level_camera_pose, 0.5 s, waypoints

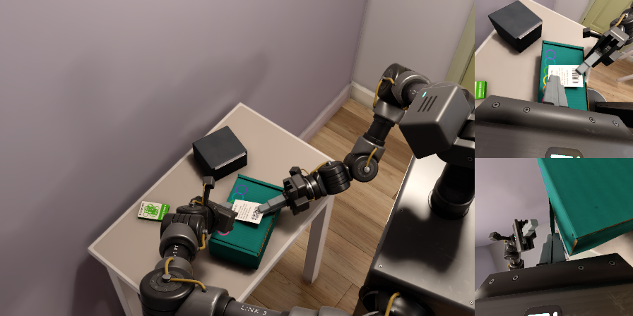R 52 1458 855, -91 11 -40, 14 99 -6, 0. L -41 1414 836, 36 70 61, 88 -4 -48, 0. Base. Camera 1558, -1 82 57, 100 1 0
R513864464409511460514599494000 L490853459536570561588496452000 B500500500

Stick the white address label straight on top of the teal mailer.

R513865464409511460514599494003 L496864466536570562588496453000
